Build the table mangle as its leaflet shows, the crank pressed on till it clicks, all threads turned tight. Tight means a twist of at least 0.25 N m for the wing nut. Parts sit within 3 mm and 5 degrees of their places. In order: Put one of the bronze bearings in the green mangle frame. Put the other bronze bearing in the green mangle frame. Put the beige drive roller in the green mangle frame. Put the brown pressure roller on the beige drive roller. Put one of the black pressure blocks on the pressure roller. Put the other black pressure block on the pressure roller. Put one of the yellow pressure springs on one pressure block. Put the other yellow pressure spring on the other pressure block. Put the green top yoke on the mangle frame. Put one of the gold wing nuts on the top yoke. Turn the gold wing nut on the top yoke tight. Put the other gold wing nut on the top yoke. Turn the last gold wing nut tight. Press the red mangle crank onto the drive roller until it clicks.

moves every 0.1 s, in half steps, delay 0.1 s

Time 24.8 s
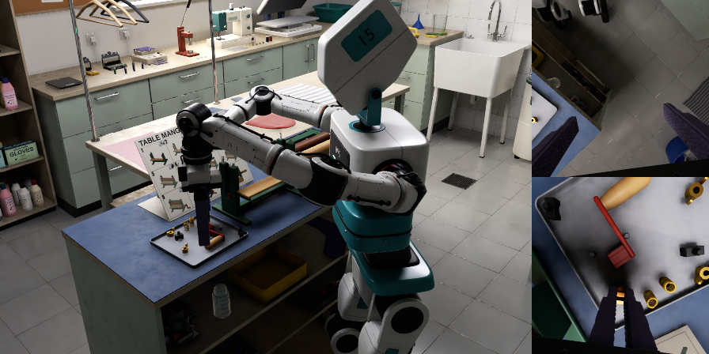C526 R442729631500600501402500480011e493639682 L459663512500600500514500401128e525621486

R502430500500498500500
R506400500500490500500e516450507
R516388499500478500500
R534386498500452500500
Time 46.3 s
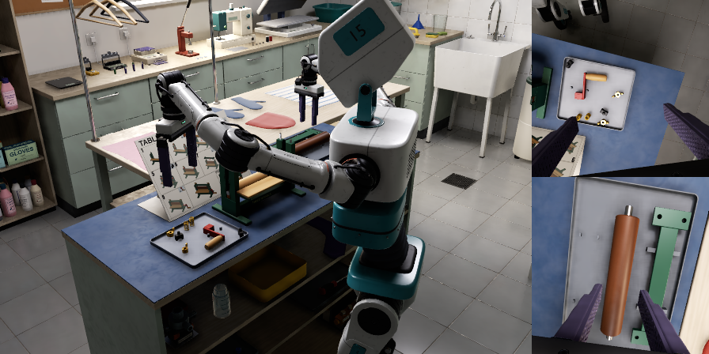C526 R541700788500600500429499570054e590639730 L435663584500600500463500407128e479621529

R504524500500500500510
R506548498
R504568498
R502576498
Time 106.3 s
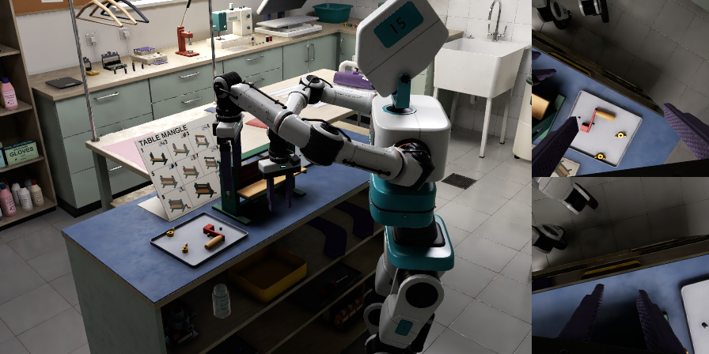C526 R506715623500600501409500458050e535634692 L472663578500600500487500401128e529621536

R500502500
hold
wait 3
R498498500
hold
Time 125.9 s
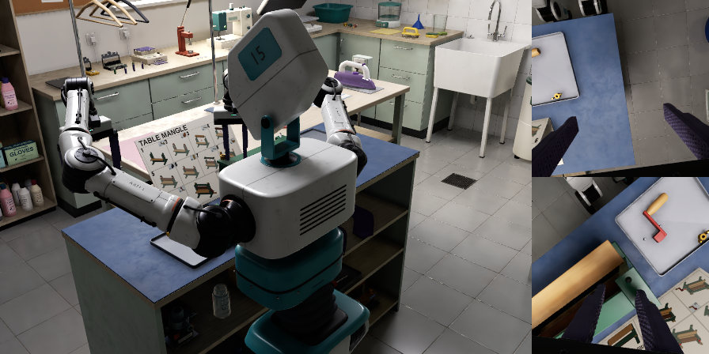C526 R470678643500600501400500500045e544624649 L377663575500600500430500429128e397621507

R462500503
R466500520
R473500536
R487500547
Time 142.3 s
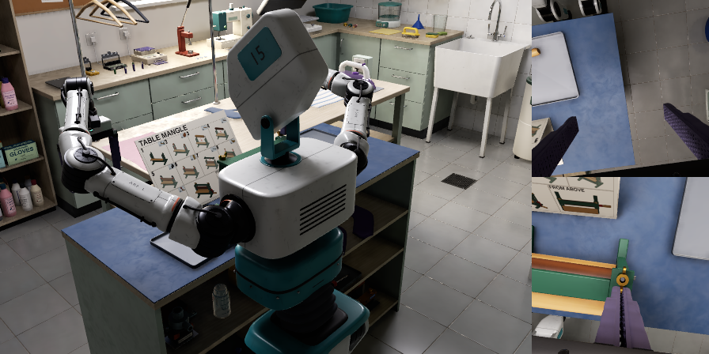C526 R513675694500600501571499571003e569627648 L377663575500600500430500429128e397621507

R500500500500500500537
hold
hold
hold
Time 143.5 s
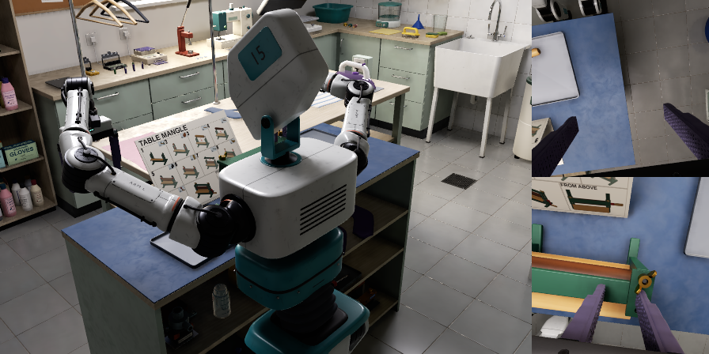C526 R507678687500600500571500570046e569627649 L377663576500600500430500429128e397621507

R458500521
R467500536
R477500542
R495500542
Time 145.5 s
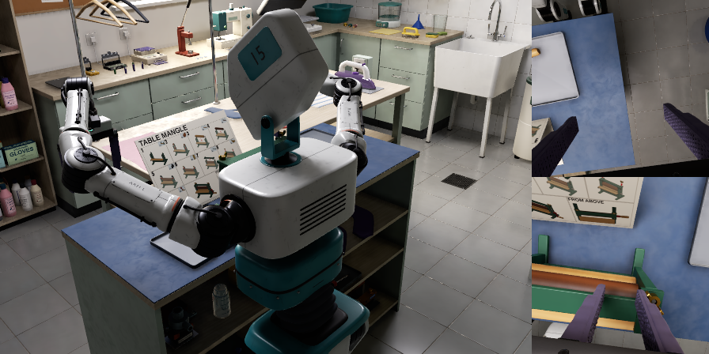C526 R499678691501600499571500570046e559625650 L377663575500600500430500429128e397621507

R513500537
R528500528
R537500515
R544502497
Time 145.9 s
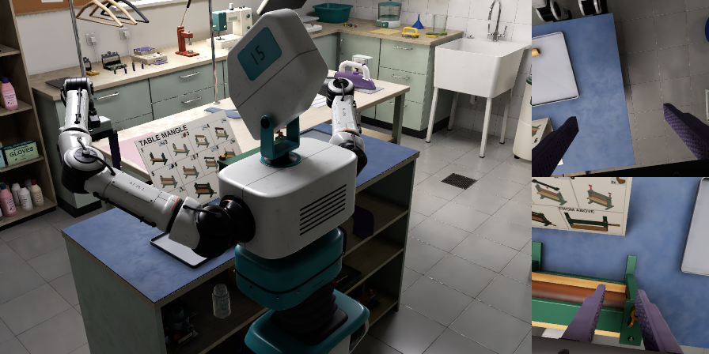C526 R500678698500600499571501571045e556626650 L377663575500600500430500429128e397621507

R545502481
R541502465
R527500456
R505498458
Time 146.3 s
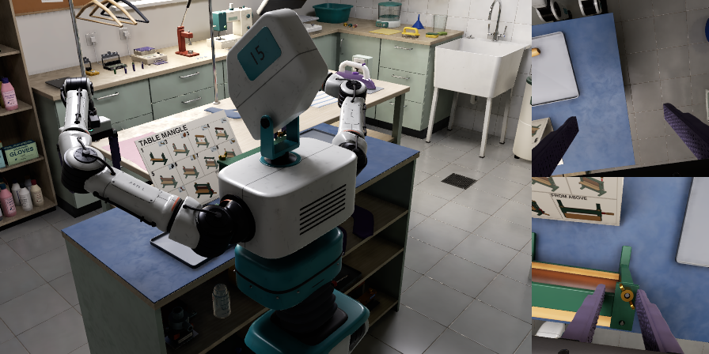C526 R509678694500600500571500571046e566627649 L377663575500600500430500429128e397621507

R487500463e508492495
R474500474
R463500485
R456498505
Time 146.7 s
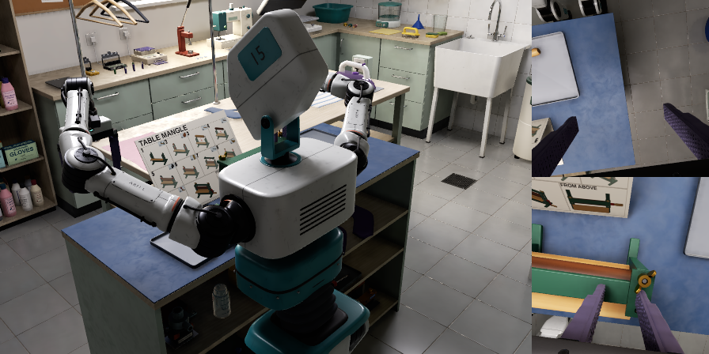C526 R507678687500600500571500570046e569627648 L377663576500600500430500429128e397621507

R456500521
R465500534
R477500540
R495500544
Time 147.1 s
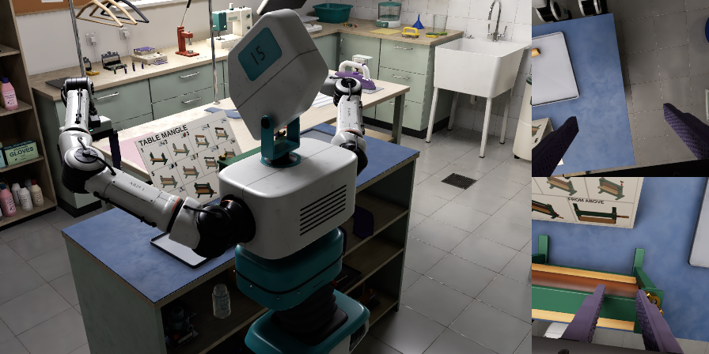C526 R499678691501600499571500570046e559625650 L377663575500600500430500429128e397621507

R513500537
R528500526
R539502515
R546502499
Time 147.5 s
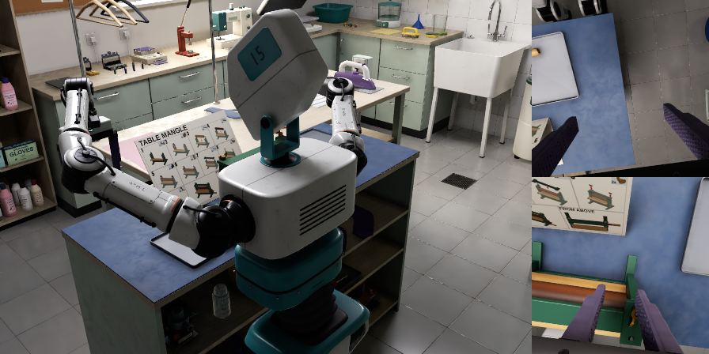C526 R500678698500600499571501571045e556626650 L377663575500600500430500429128e397621507

R545502481
R539500465
R525500456
R507500456
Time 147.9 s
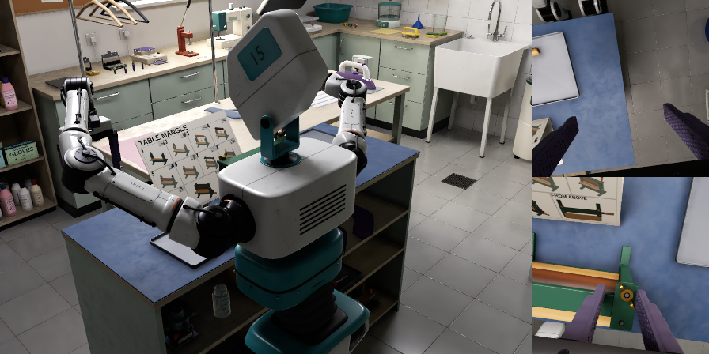C526 R508678695500600500571500571046e566627649 L377663576500600500430500429128e397621507

R489500463
R474500474
R463500487e472486502
R456498505e460484503
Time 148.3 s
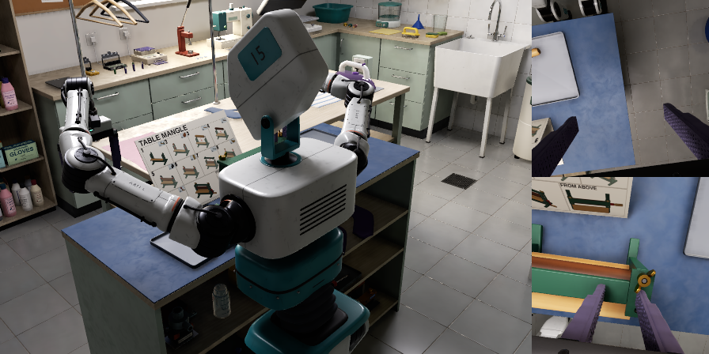C526 R507678687500600500571499571046e569627649 L377663576500600500430500429128e397621507

R456498521e452488504
R463500533
R477500540
R495500542
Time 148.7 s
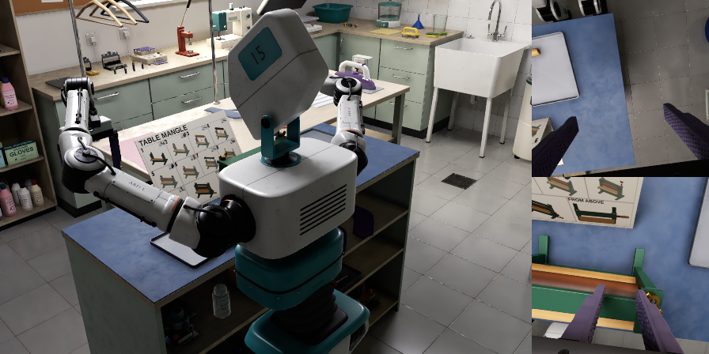C526 R499678691501600499571500570046e559625649 L377663575500600500430500429128e397621507

R513500537
R528500528
R537502517502484500500
R538504507502444500500
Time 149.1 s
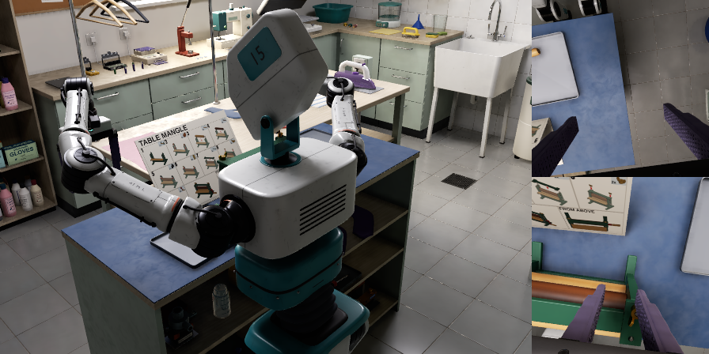C526 R500678698500600499571501571045e556625650 L377663575500600500430500429128e397621507

R532504498500410500500
R529502494500398500500
R523502494500412500500
R512502497500452500500
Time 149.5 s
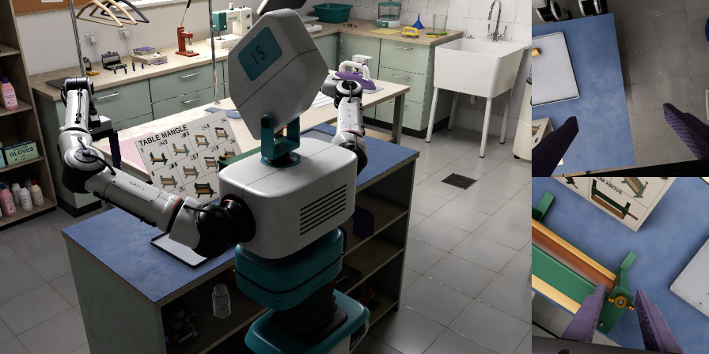C526 R507678698500600500522500598046e562628650 L377663575500600500430500429128e397621507

hold
R500500500500498500500
R500500500
hold
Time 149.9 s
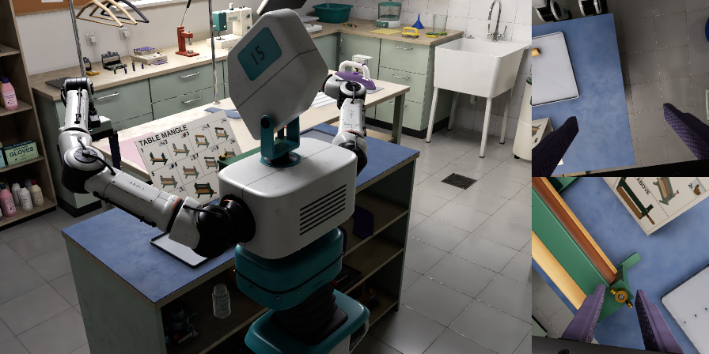C526 R509679698500600500500500600046e564629650 L377663575500600500430500429128e397621507

R500500500500500500460
R500500500500500500460e498490498
R500500500500500500460e498492498
hold
R498500496498500500473
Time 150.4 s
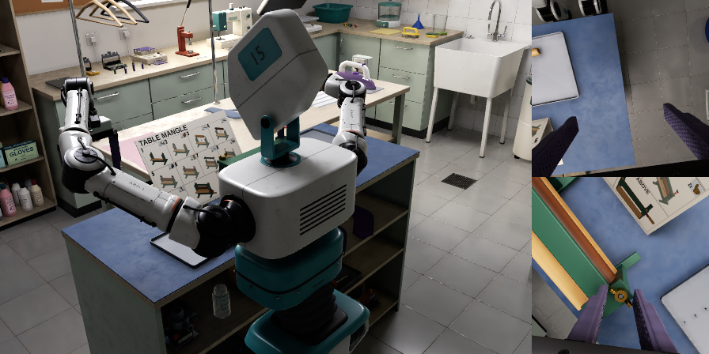C526 R509679698500600500500500600027e564627650 L377663575500600500430500429128e397621507

hold
R500500498500514500500
R500500498500550500500
R500500498498582500500
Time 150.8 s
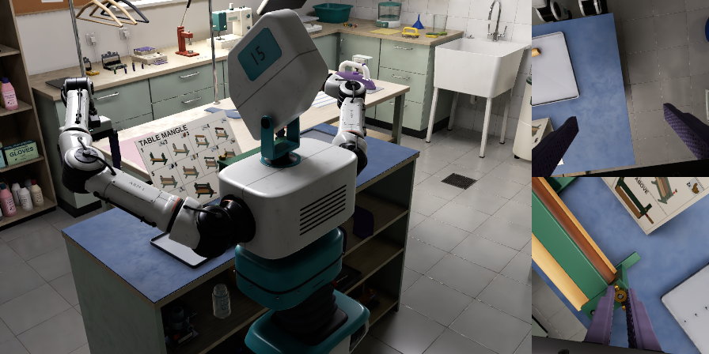C526 R509679698500600500504500600017e564628650 L377663576500600500430500429128e397621507

R500500498500592500500
R500500498500592500500
R500500498500592500500
R500500498500592500500e500490498
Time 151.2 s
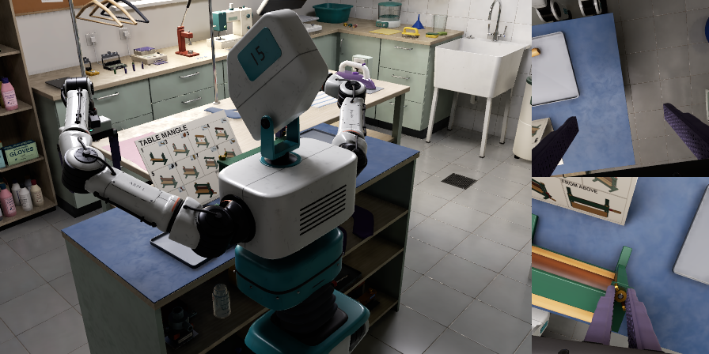C526 R509679698500600500563500578017e564627650 L377663575500600500430500429128e397621507

R500500498498592500500
R500500498498590500500
R500500500498584500500
R500500500498576500500
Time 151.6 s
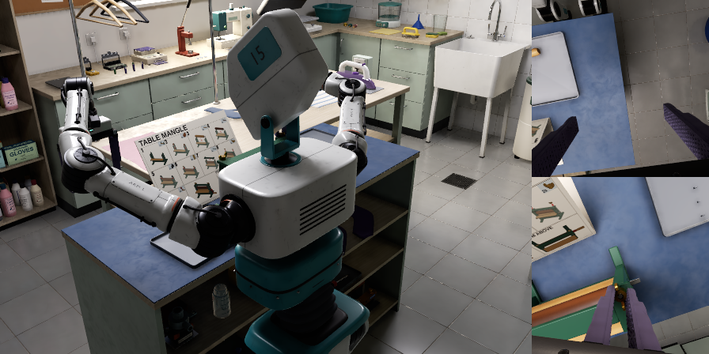C526 R509679698500600500598500520017e564626649 L377663575500600500430500429128e397621507

R500500500500570500500
R500500498500562498500
R500500500500478500500
hold
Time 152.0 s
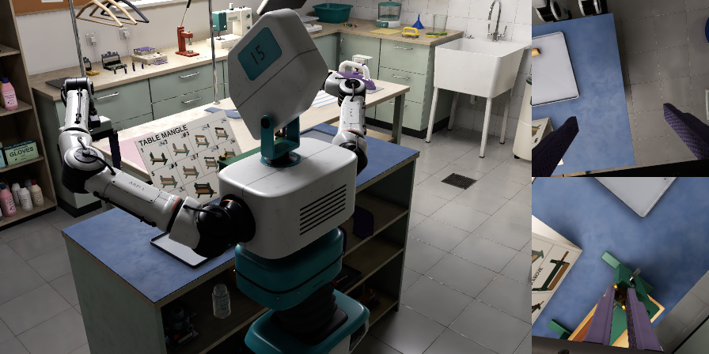C526 R509679698500600500596500470017e564626649 L377663575500600500430500429128e397621507

hold
hold
hold
R500500500500500500517
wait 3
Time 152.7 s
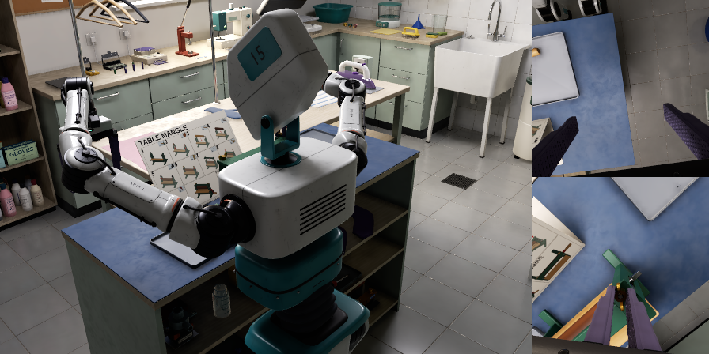C526 R509679698500600500599500489017e564626649 L377663575500600500430500429128e397621507

hold
hold
R498488498
R494460494
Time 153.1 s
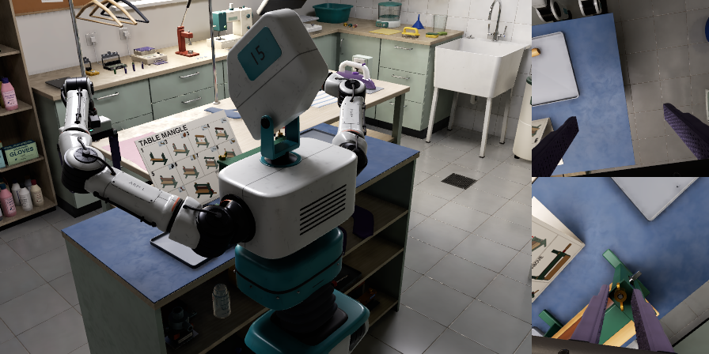C526 R509679698500600500599500489034e564626649 L377663575500600500430500429128e397621507

R482448477502504500500
R462464449504510500500
R443486426504514498500e495478492
R430496411504518498500e487476491
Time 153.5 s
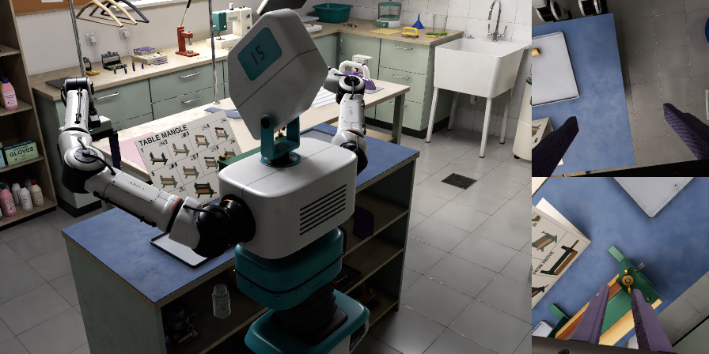C526 R504671692500600501599501486034e563623648 L377663575500600500430500429128e397621507

R425498402506518498500e476476492
R423498400506518498500e467474492
R423500400504520498500e453472491
R423500400504520498500e443470486
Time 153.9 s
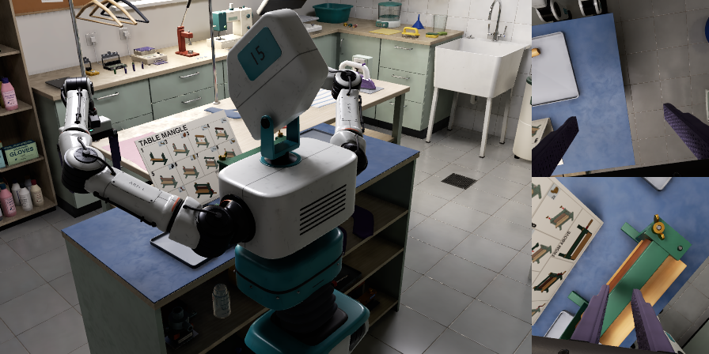C526 R488670672502600506596500473034e558617646 L377663575500600500430500429128e397621507

R423500400504520498500e435468481
R425498400504520498500e428468475
R427504402504520498500
R432516409504518498500
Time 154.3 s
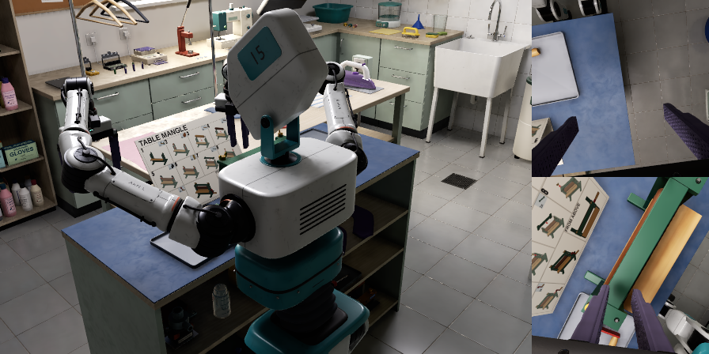C526 R472670650505599510591500458034e543610642 L377663575500600500430500429128e397621507

R440540421502514498500
R452574438502512500500
R463602451502510500500
R467612455502508500500
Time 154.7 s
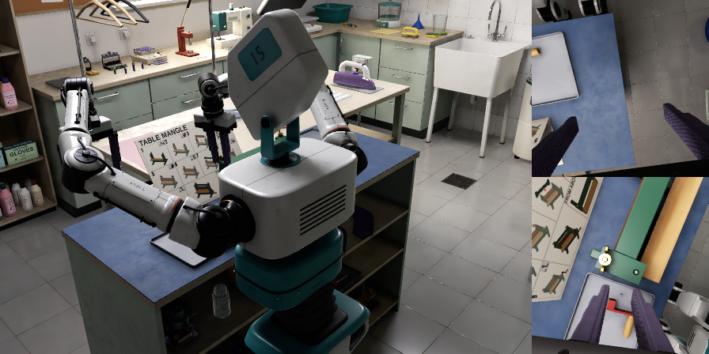C526 R459679633508599513585500448034e527609637 L377663575500600500430500429128e397621507

R467612457502508500500
R467612457500508500500
R471600462500506500500e441534484
R478574472502504500500e455526485
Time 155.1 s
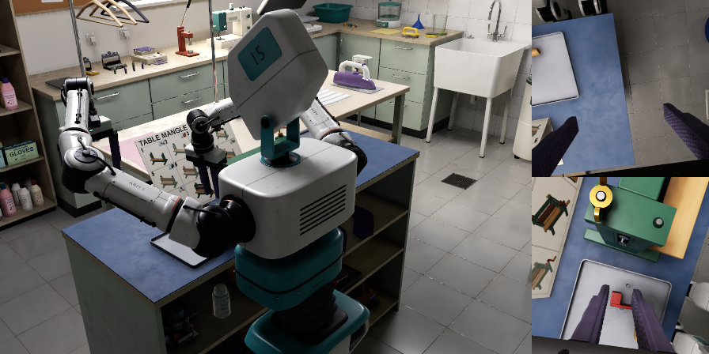C526 R451703623510599514582500443034e514617636 L377663575500600500430500429128e397621507

R487544481502504500500
R495520492
hold
hold
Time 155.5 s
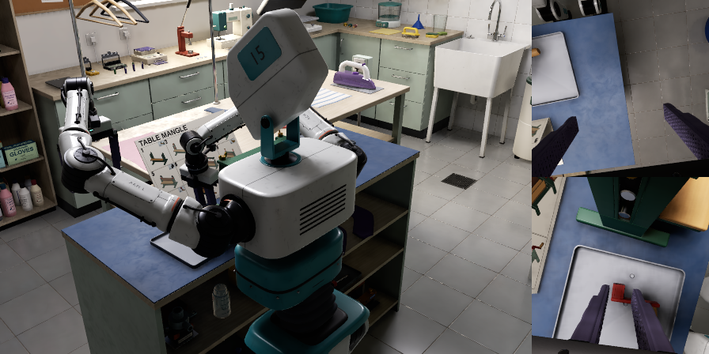C526 R448715619511598514580500440034e507621633 L377663575500600500430500429128e397621507

hold
R498524500
R496548500
R498558498498500500500
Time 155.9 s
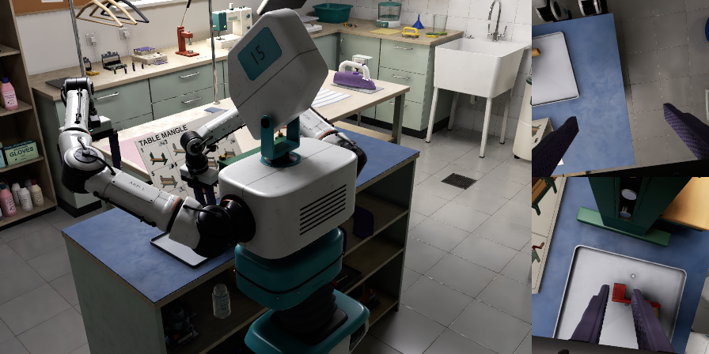C526 R448716619510598514580500440034e507622633 L377663575500600500430500429128e397621507

R498552498
R500542500
R498530500
R500516500
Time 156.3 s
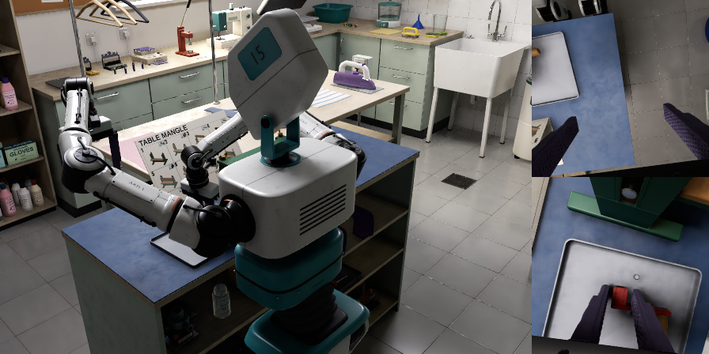C526 R448728618511599513580499440034e504628634 L377663575500600500430500429128e397621507

R500506500
hold
hold
R500500500500500500466
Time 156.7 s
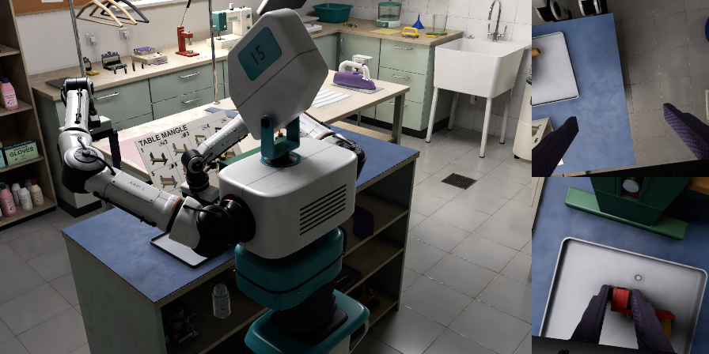C526 R448730618510599513580500440034e503630634 L377663575500600500430500429128e397621507

hold
hold
hold
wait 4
R500464500
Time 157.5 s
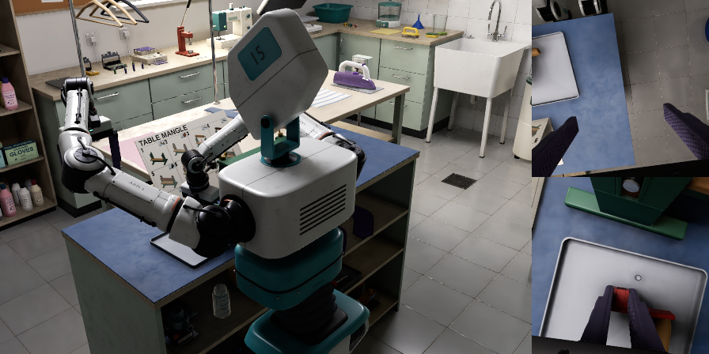C526 R448730618511599513580500440021e503630634 L377663575500600500430500429128e397621507

R506430502500496500500
R530414506500482500500
R557416512500466500500
R577416520498452500500
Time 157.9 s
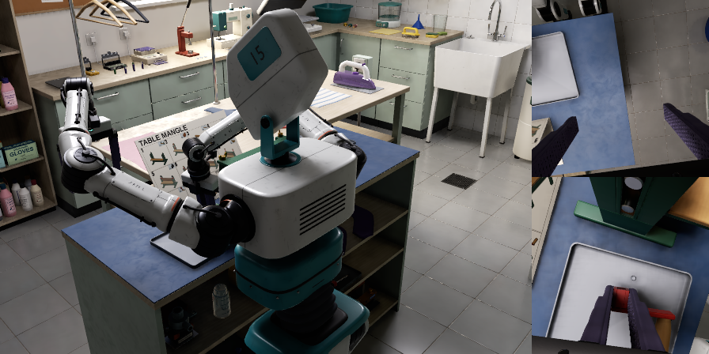C526 R450718619509598515584500445021e509623635 L377663575500600500430500429128e397621507

R586420526498444498500
R592426531500438498500
R594432535500434498500
R597442543500428498500e645506523
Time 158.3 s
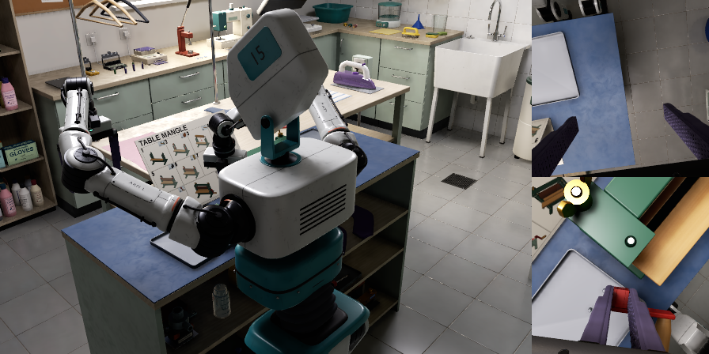C526 R468701624502599517599501483021e533614642 L377663575500600500430500429128e397621507

R599452551500422498500e651526517
R596456559500418498500e652548509
R591456567500416498500e642564498
R587456573500414496500e623570489
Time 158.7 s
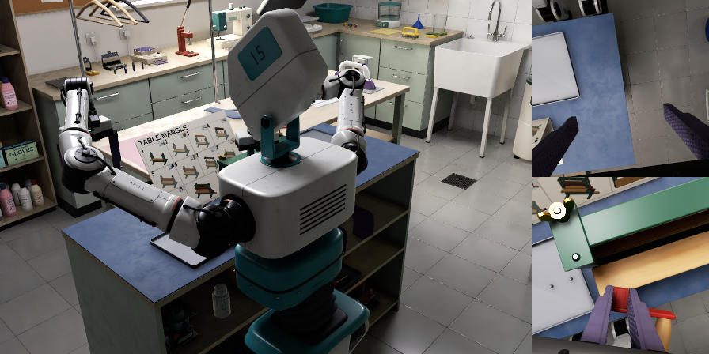C526 R488689635492598516592501539021e566619646 L377663575500600500430500429128e397621507

R580454580500414498500e600566481
R570456585502416498500
R564458589502418498500
R557462594502418498500
